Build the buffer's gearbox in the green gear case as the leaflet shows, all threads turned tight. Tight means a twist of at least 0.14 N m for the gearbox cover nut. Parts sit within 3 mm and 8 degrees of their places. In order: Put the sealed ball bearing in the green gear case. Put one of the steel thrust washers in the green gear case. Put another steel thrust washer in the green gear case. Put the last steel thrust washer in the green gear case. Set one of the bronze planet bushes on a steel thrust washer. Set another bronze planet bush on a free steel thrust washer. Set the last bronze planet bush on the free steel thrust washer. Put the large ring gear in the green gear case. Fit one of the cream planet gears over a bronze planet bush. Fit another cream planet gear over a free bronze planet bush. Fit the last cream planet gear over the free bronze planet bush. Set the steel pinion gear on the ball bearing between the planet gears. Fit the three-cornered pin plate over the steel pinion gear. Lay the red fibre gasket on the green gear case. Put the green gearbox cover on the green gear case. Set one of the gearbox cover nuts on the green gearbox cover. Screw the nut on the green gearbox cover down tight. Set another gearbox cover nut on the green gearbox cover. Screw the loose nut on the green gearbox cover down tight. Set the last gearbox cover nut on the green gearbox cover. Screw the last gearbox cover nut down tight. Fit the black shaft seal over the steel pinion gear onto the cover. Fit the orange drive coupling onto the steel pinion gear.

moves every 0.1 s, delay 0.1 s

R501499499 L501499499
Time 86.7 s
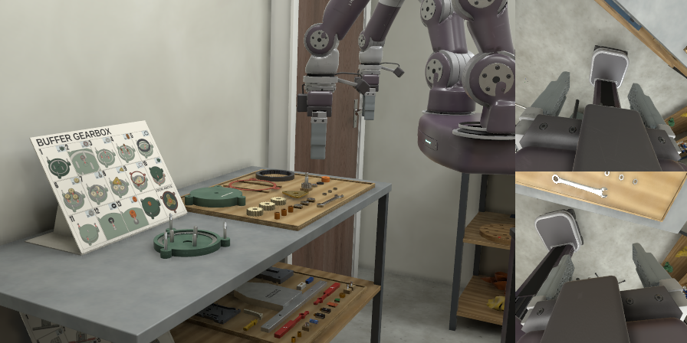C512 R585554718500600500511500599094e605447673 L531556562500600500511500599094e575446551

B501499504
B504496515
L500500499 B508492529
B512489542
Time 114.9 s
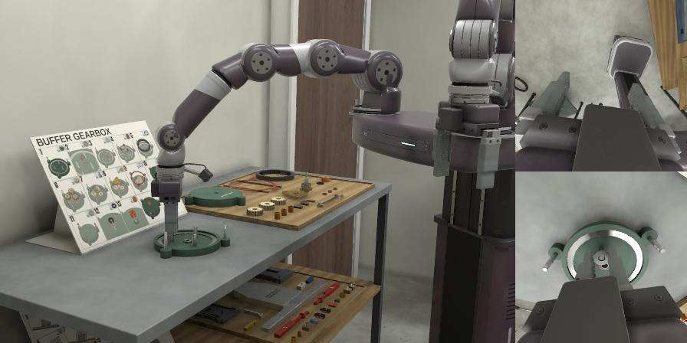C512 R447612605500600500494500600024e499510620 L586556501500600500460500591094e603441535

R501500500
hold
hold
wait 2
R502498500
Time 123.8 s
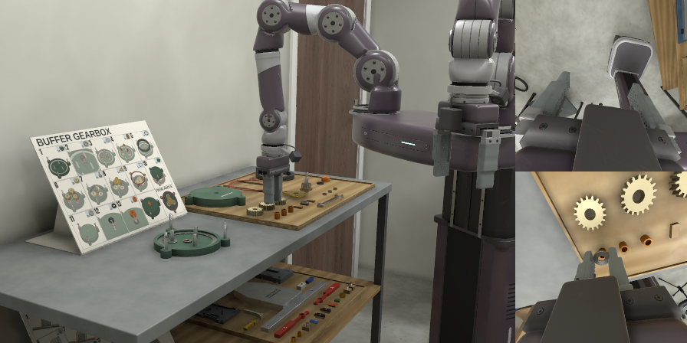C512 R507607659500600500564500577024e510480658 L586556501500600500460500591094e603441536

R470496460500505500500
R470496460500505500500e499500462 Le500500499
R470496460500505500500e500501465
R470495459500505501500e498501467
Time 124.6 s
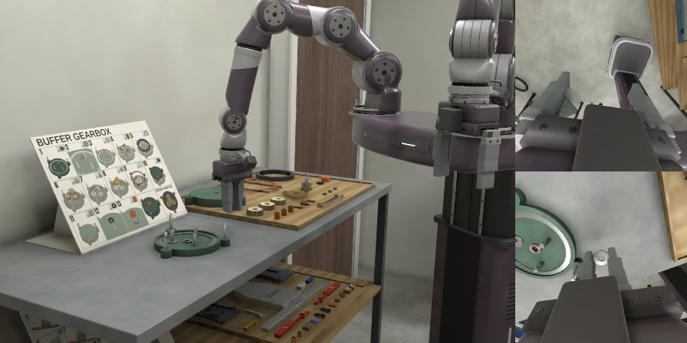C512 R482604625500600500575500567023e507482631 L586556501500600500460500591094e603441536

R469496459499505501500
R469496460500505501500
R471498461500505500500
R476501468499505501500
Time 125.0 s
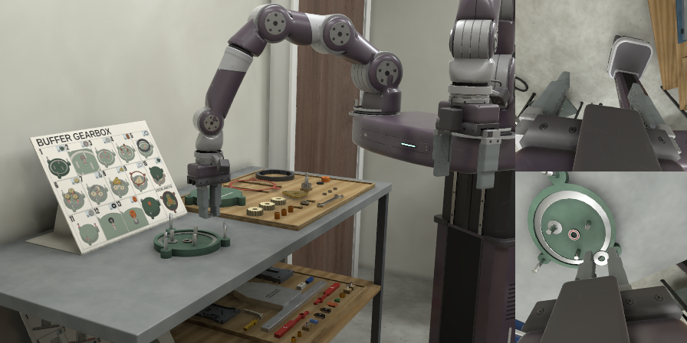C512 R468603607500600501580499560023e506487620 L586556501500600500460500591094e604441536

R482502477499505501500
R491501488
hold
hold
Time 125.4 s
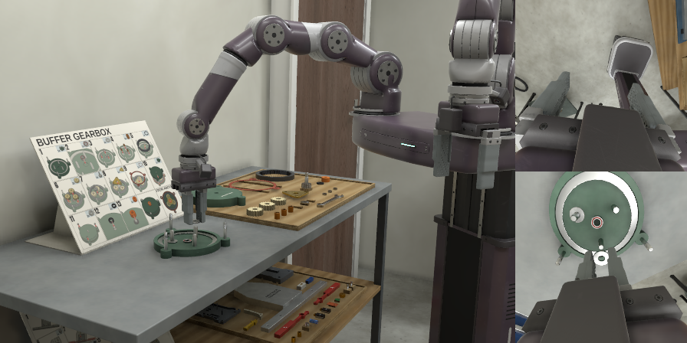C512 R462604598500600500583500556023e505494615 L586556501500600500460500591094e604441536

hold
hold
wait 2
R500499501
hold
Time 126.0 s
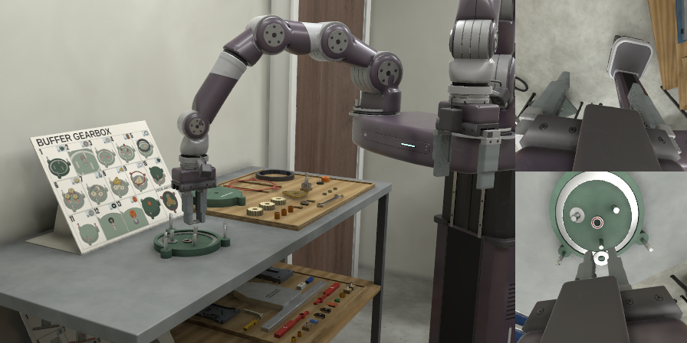C512 R462604598500600500583500556023e505494615 L586556501500600500460500591094e604441536

hold
hold
R501511501
R501521502
R501517501
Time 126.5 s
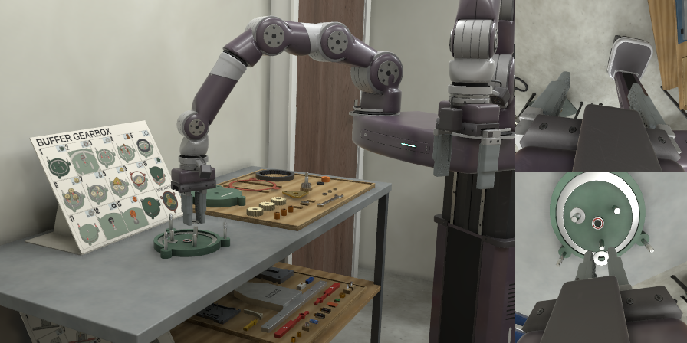C512 R462607598500600500583500556023e504498615 L586556501500600500460500591094e604441536

R501507501
R501502501
R501501501
R501501500
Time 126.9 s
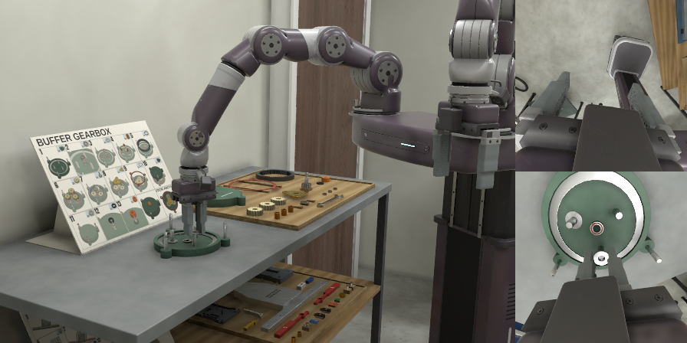C512 R462611599500600500583500556023e503500614 L586556501500600500460500591094e604441536

R501501500
R500502500
R500503501
hold
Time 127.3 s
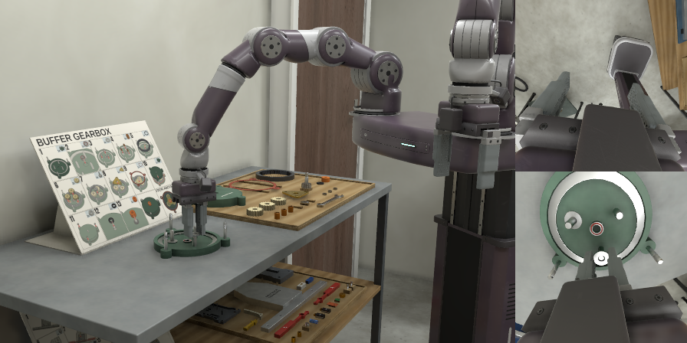C512 R462612598500600500583500556023e503501614 L586556501500600500460500591094e604441536

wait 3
R501499500
R502499500
hold
hold
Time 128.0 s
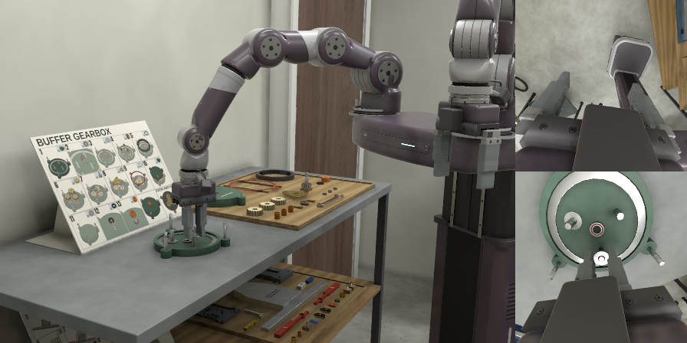C512 R462613598500600500583500556023e503501614 L586556501500600500460500591094e604441536

hold
R501509501
R501517501
R501514500
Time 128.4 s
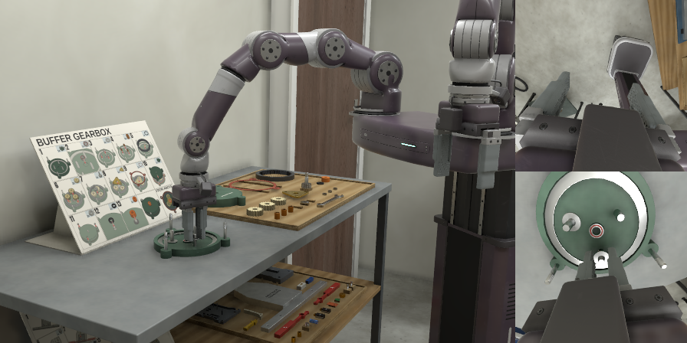C512 R462615598500600500583500556023e503503614 L586556501500600500460500591094e604441536

R501508500
hold
hold
hold
R501500501500500500510
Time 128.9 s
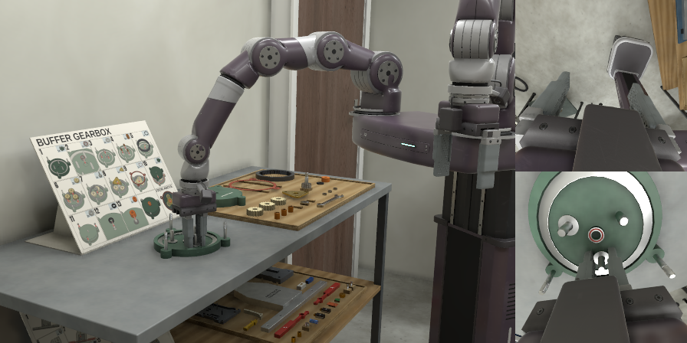C512 R462619598500600500583500556023e502506614 L586556501500600500460500591094e604441536

R501500501500500500509
hold
hold
R501498500
R501489500
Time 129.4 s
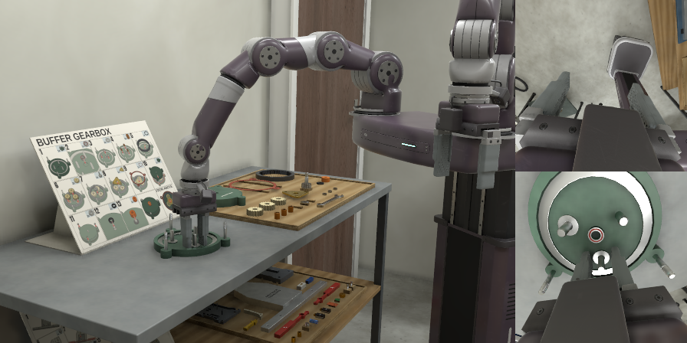C512 R462619598500600500583500556032e502506614 L586556501500600500460500591094e604441536

R500479501
R500474501
R502475502
R509476512500498500500
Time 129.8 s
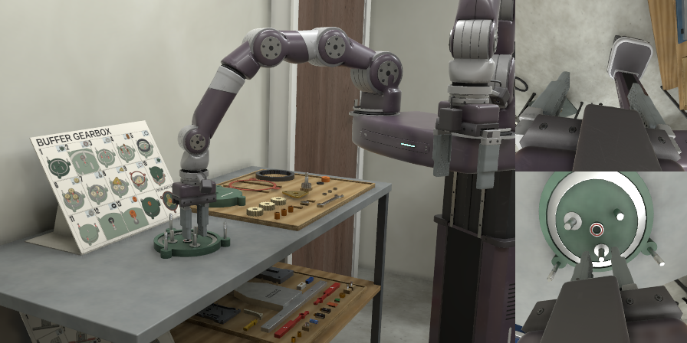C512 R462611598500600500583500556032e503500614 L586556501500600500460500591094e604441536

R517478523500496500500
R524485532500495500500
R529493539500495499503
R531498542500495499500
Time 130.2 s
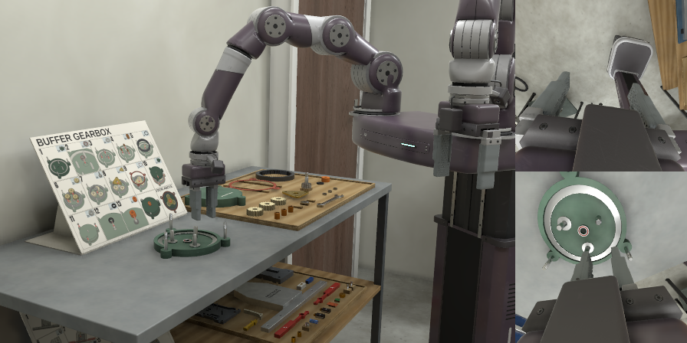C512 R470602609499600500579501561033e507485622 L586556501500600501460500591094e604441536

R531500542500496500500
R532501542501496500500
R531501541501495499500
R531500541500495499500
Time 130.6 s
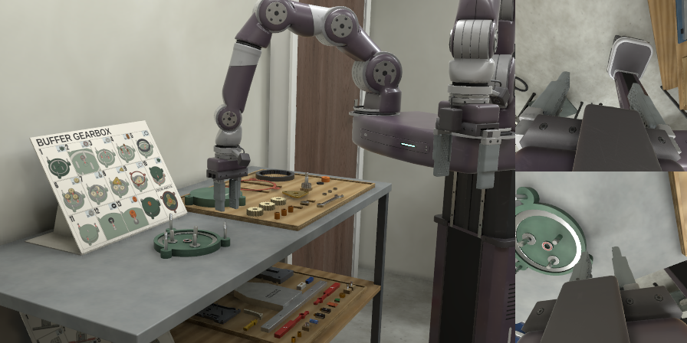C512 R484603628499600500575501566035e509480634 L586556501500600500460500591094e604441536

R531500541500495500500
R532501542501495500500
R531501542501495499500
R531501541500495499500e501498537 Le500500499
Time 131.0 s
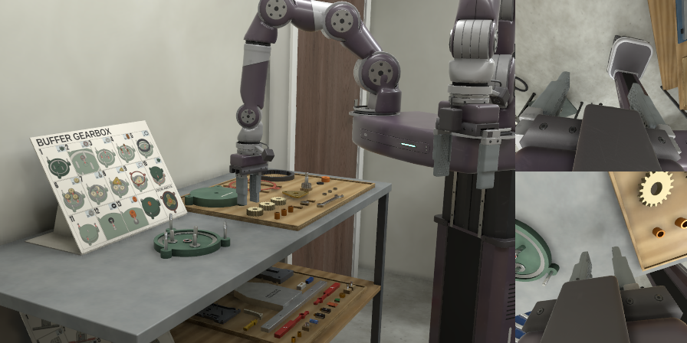C512 R495603644499600500571501571035e511478644 L586556501500600500460500591094e604441536

R531501541500495500500e504498540
R531501541500495500500e511500541
R530500541500495500500e517500541
R530500542500495500500e520501542
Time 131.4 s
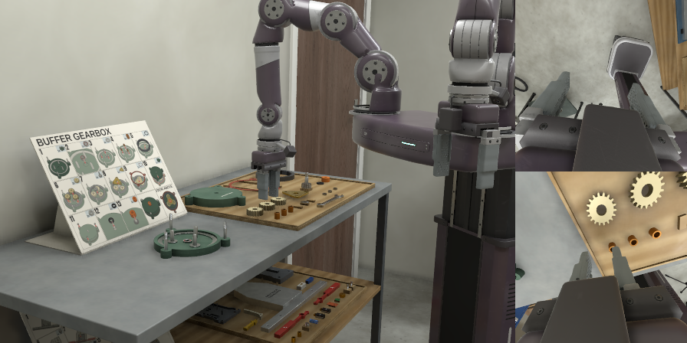C512 R509604662500600499565501576035e513477661 L586556501500600500460500591094e603441536

R531501541501495500500e523502542
R530501541501495499500e525502540
R530501541501495499500
R530502541501495500500
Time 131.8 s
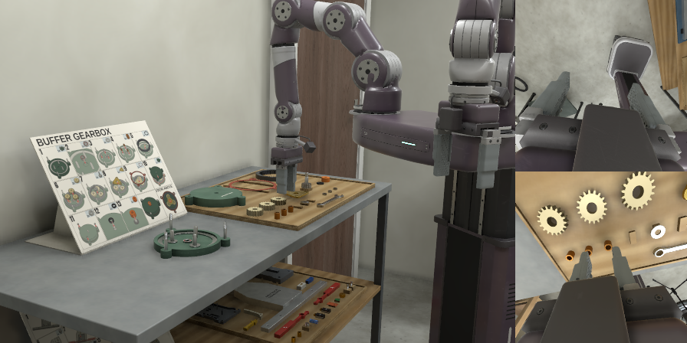C512 R522604681500600499559501581035e524477680 L586556501500600500460500591094e603441536

R529503539501495500500
R524505532501495500500
R517506524501496500500
R509504512
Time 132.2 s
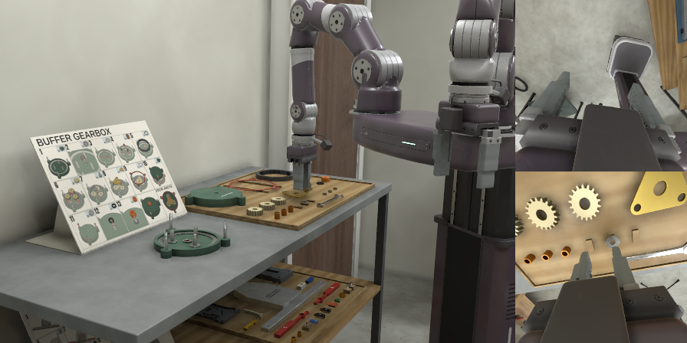C512 R535606697499600499553501585035e537479695 L586556502500600500460500591094e603441535

R502501504500499499500
hold
hold
hold
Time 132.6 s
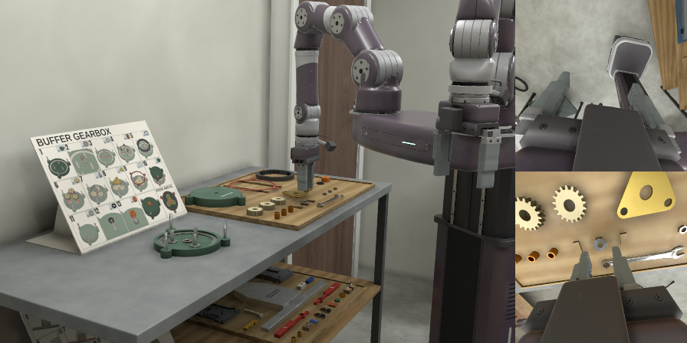C512 R537607700500600499551500586035e539480697 L586556502500600500460500591094e603441536

hold
R500499499
R499499499
hold
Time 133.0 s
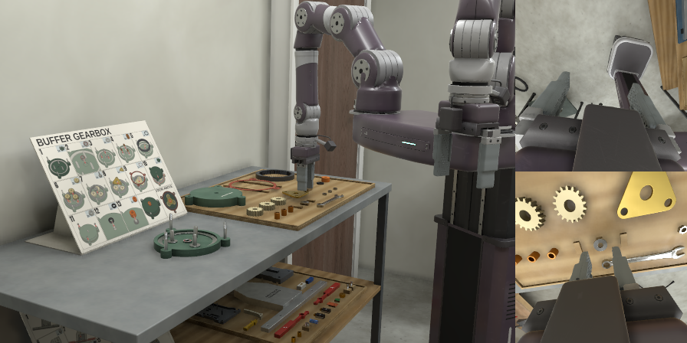C512 R537607700500600499551500586035e539480697 L586556502500600500460500591094e603441536

hold
hold
R501514499
R501527499
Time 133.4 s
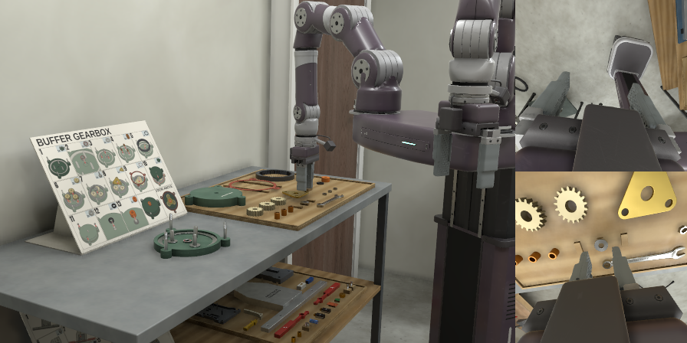C512 R536607700500600500551500586035e539480697 L586556502500600500460500591094e603441536

R501522499
R500512500
R500507499
R501505498
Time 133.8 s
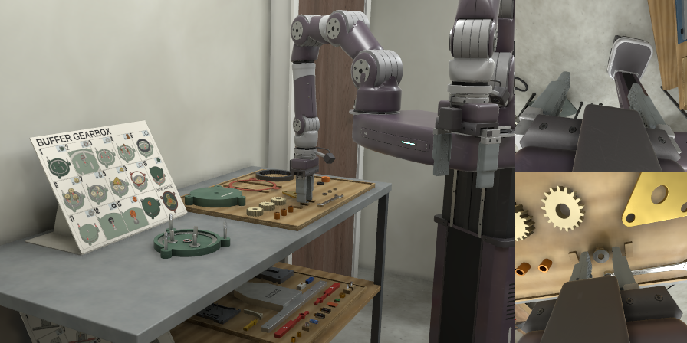C512 R536616700500600499551500586035e537489700 L586556502500600500460500591094e603441536

R501502499
R500501500
R500500500
R500499500501500500465
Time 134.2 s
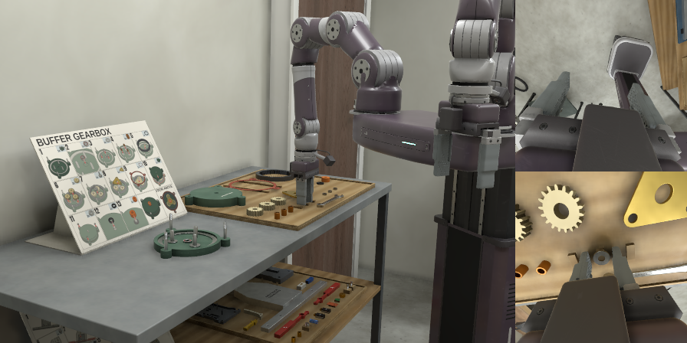C512 R536618700500600499551500586035e537491700 L586556502500600500460500591094e603441536

R501499499
hold
hold
R500497500
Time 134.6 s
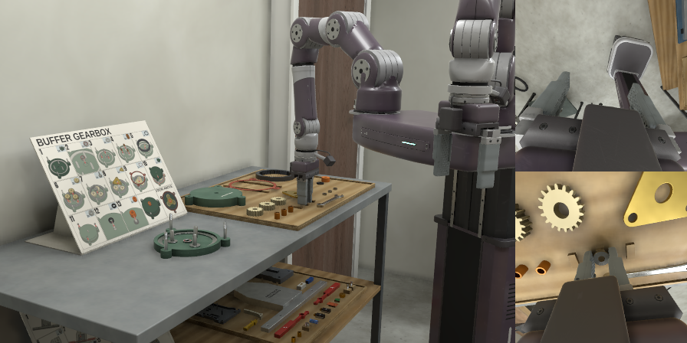C512 R537618700500600500551500586024e537491700 L586556502500600500460500591094e603441536

R500492500
R500486499
R501480499
R501483500
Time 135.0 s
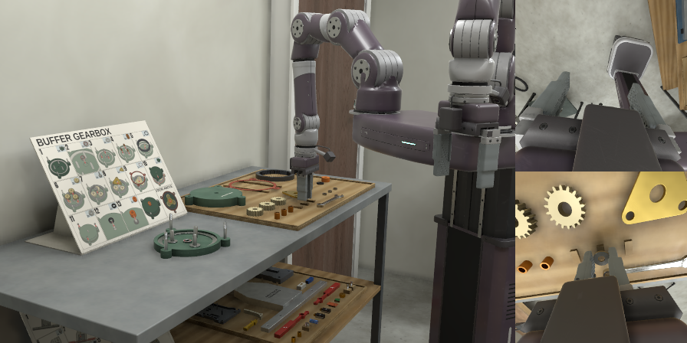C512 R536612700500600501551499586024e538485698 L586556502500600500460500591094e603441536

R501492499
R500498499
hold
hold
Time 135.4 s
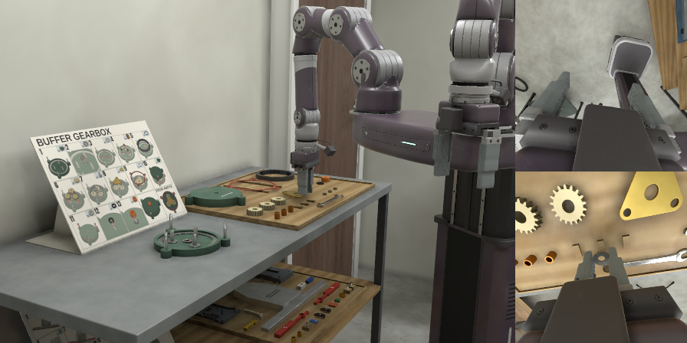C512 R537610700500600500551500586024e538483698 L586556502500600500460500591094e603441536

R491498490500507500500
R482497479500515500500
R475497470500517500500
R469496464500518501500
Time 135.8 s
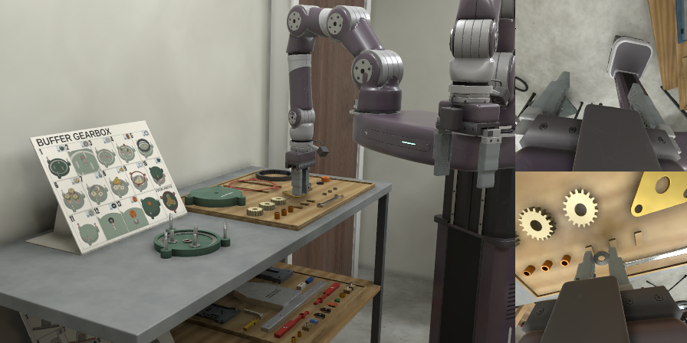C512 R529609692501600501565499576024e530482691 L586556502500600500460500591094e603441536

R466495461499518501500
R467495461499518500500
R468496462500518500500e472497463 Le500500501
R468496462500518501500e476497462
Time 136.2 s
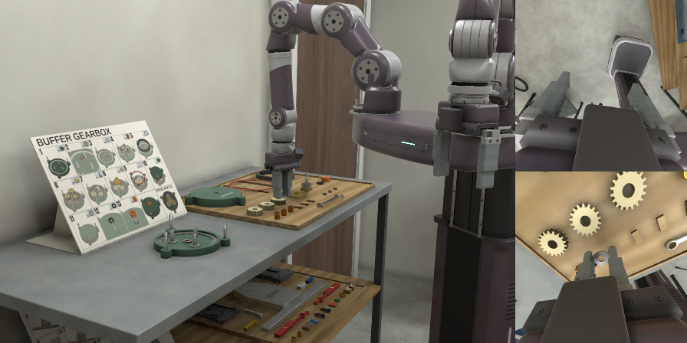C512 R515608675501600501583499555024e517481673 L586556501500600500460500591094e603441536

R467496463499518501500e481497461
R467496464499517500500e486498463
R466496463500517501500e489498462
R467495463500517501500e492499464
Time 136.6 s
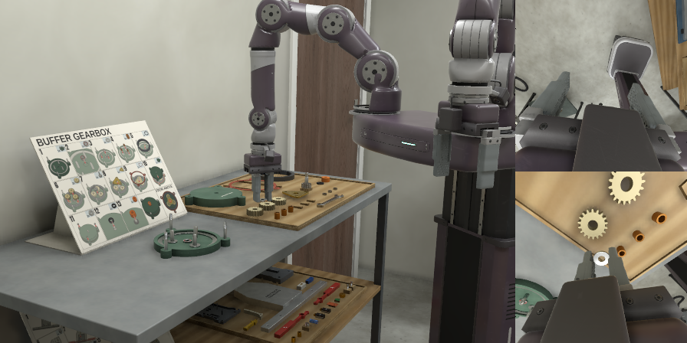C512 R502607660500600500594500534024e511480661 L586556501500600500460500591094e604441536

R465494463500518500500e493500465
R465495462500518500500e493502467
R466496462499518501500e493504470
R467495462499518501500e494505473
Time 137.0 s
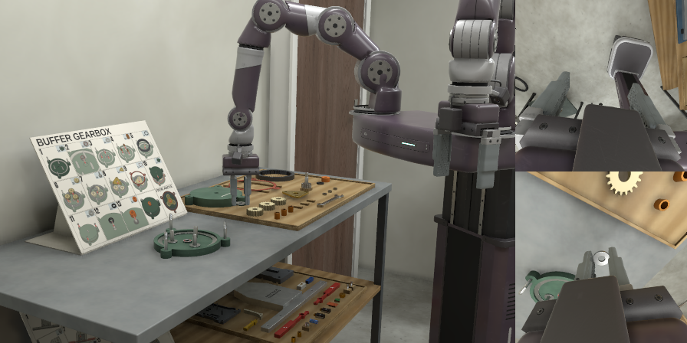C512 R486605644500600500600500507024e507481645 L586556501500600500460500591094e604441536

R467495462500517500500e495507474
R467496463500517500500e495510475
R466497462499518501500e495513476
R467498464499518501500 Le498499498
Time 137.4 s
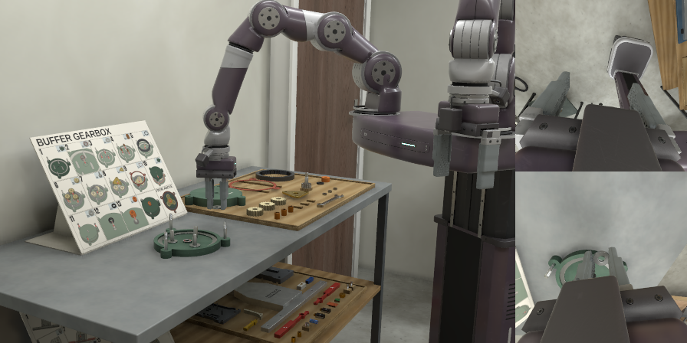C512 R472603627501600500598499481024e505484633 L586556501500600500460500591094e604441536

R473500470500518501500
R480502478500517501500
R490502489499510501500
hold
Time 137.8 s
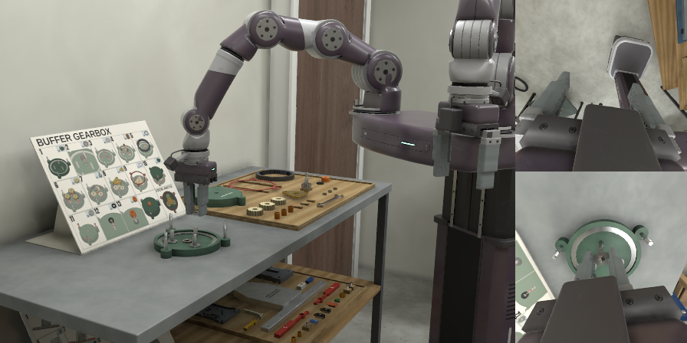C512 R461604615500600500590500457024e502491625 L586556501500600500460500591094e604441536

hold
hold
hold
hold
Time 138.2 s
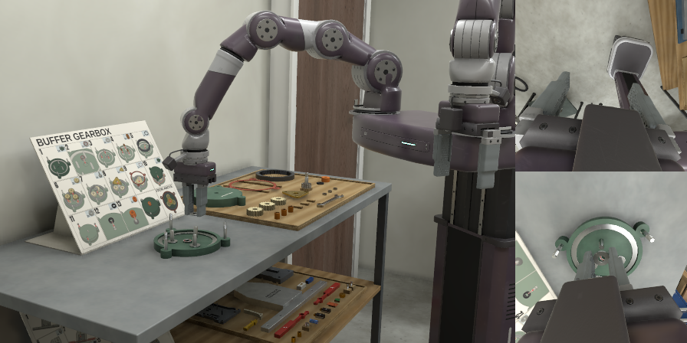C512 R461604615500600499590500456024e502491625 L586556501500600500460500591094e604441536

R501511501
R502521501
R502517501
R501507501
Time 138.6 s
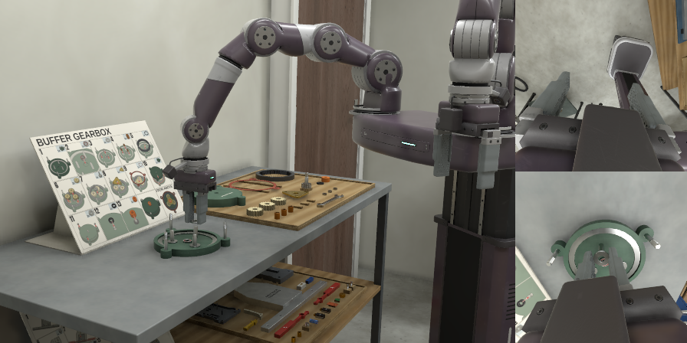C512 R461610615500600499590500456024e501496624 L586556501500600500460500591094e604441536

R501502501
R502501500
R501501500
hold
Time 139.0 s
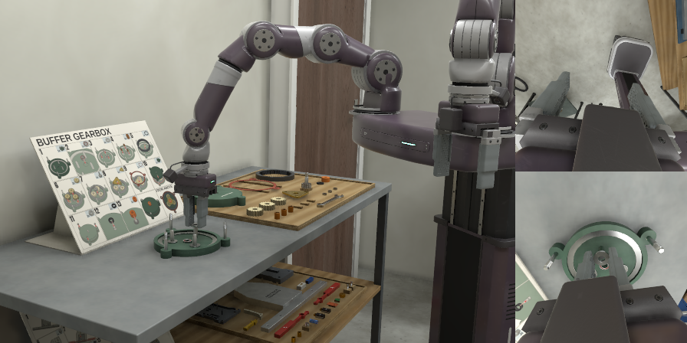C512 R461611615500600499590500456024e500497624 L586556501500600500460500591094e604441536

R500502501
R501503501
hold
hold
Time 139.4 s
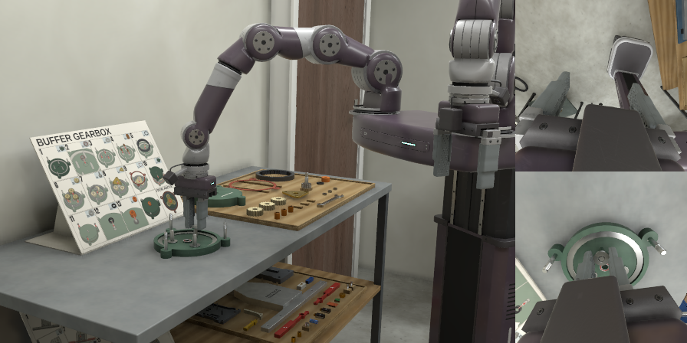C512 R461612615500600499590500456024e500498624 L586556501500600500460500591094e604441536

hold
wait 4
R501509500
R502518500
R501515501
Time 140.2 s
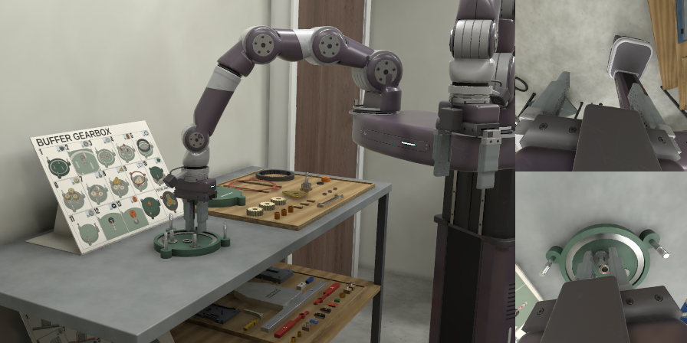C512 R461615615500600499590500456024e500500624 L586556501500600500460500591094e604441536

R501507501
hold
hold
hold
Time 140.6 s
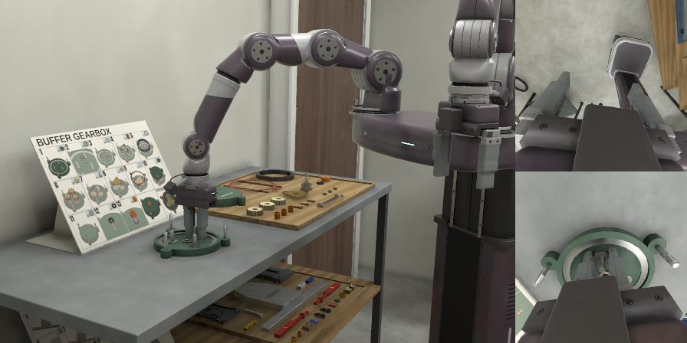C512 R461619615500600499590500456024e499503624 L586556501500600500460500591094e604441536

hold
R501500500500500500510
R501500500500500500507
hold
hold
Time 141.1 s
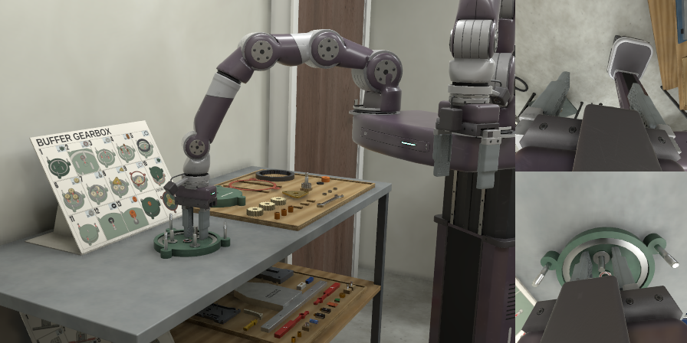C512 R461619615500600499590500456031e499503624 L586556501500600500460500591094e604441536

R501494501
R501484501500500500500
R500477500
R501474500
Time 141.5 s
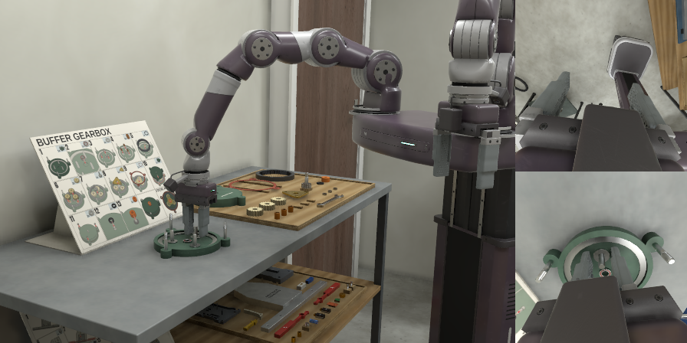C512 R461614615499600500590500456031e500498624 L586556501500600500460500591094e604441536

R506475505500496500500
R513477513500489500500
R521483521500484500500
R528491528500482499500
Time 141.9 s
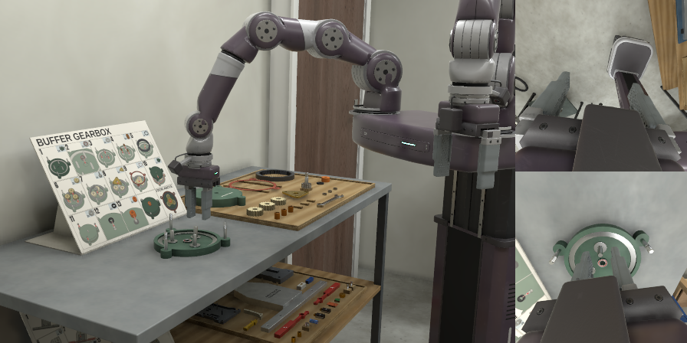C512 R465604619499600499594501466031e503487628 L586556501500600500460500591094e604441536

R531497531500482499495
R532500532500482499500
R532501532501483499500
R533502533501483500500
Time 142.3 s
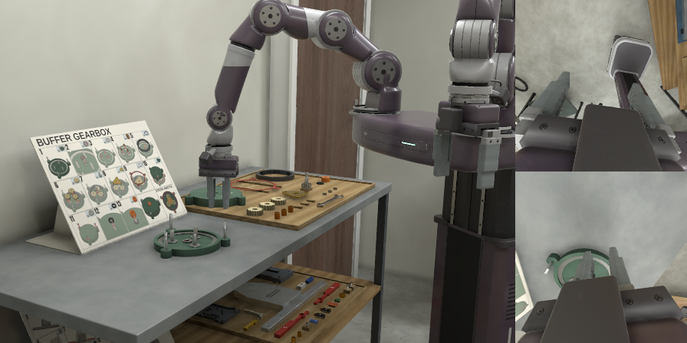C512 R476603630499600499600500490026e505482634 L586556501500600500460500591094e603441536

R533502532500482500500
R532502532500482499500
R532502532500482499500
R532502532500483500500
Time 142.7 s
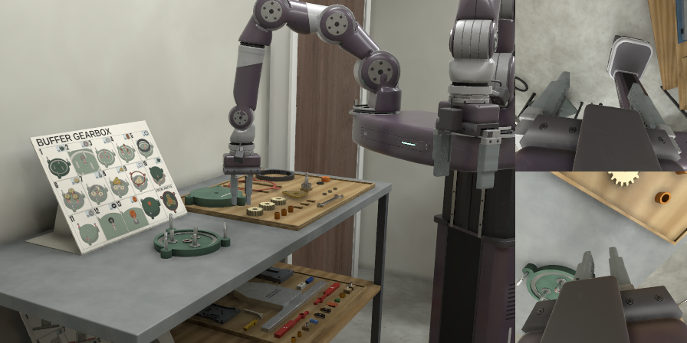C512 R492604646500600499598500521026e509479648 L586556501500600500460500591094e603441536

R532501532501483500500
R533501531500482500500
R533502531500482500500e509501532
R532502532500482500500e513502534
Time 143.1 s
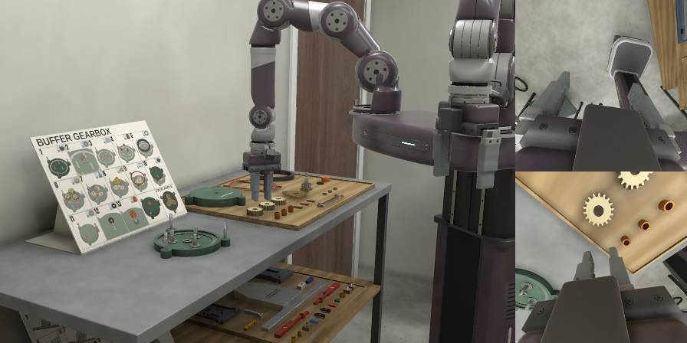C512 R506605660500600500589501546026e513478661 L586556501500600500460500591094e603441536

R531502532500483500500e516503534
R531503531500483500500e517504535
R528505527501482499500e516506532
R521506521501482499500e512507525
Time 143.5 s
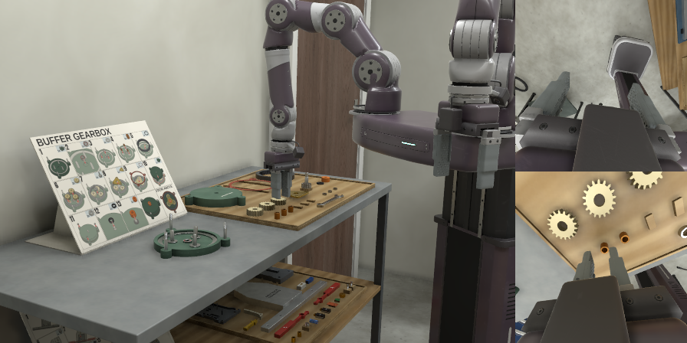C512 R518606673499600499576501565026e519479674 L586556501500600500460500591094e603441536

R513505513501487500500
R505502506501494500500
R501500501
hold
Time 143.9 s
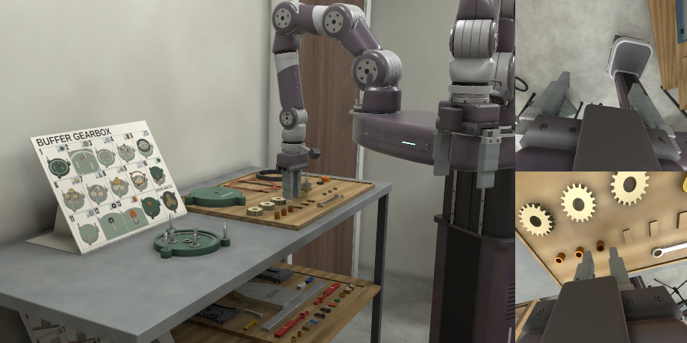C512 R525608680500600500561500579026e523481681 L586556502500600500460500591094e603441536

hold
hold
hold
R500500500
hold
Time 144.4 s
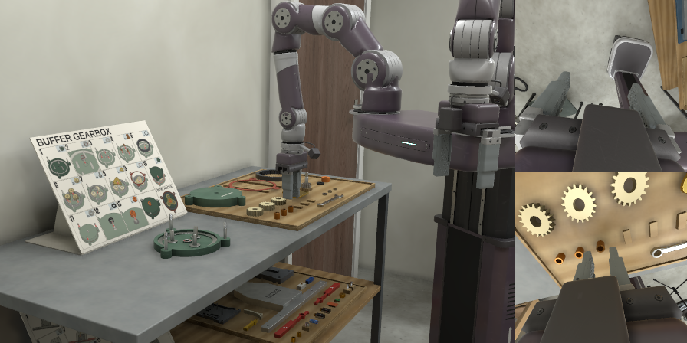C512 R525608679500600500561500579026e523481681 L586556502500600500460500591094e603441536

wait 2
R500509500
R500518500
R500517500
R500513500
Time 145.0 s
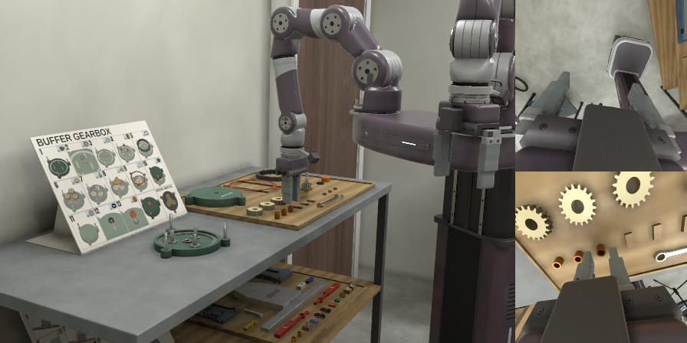C512 R524614679500600500561500579026e521488683 L586556501500600500460500591094e603441536

R501509499
R501506499
hold
R501500500
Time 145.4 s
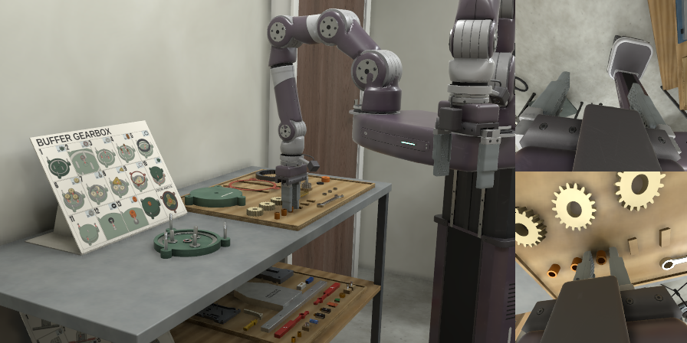C512 R524618679500600500561500579026e520491683 L586556501500600500460500591094e603441536

R501500500500500500474
hold
hold
hold
